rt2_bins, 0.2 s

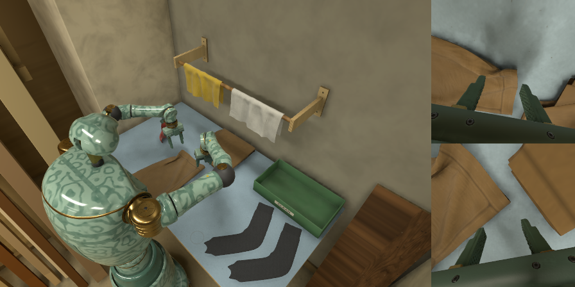R 531 -46 97, 0 21 -98, 85 -52 -11, 61. L 545 181 96, -10 -23 -97, 97 -24 -4, 60. Base. Camera -117 -703 1158, 53 47 -70, 64 -77 -2

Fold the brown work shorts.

0 130 136 124 134 125 151 114 130 119 123 127 132 138 116 128 128 128
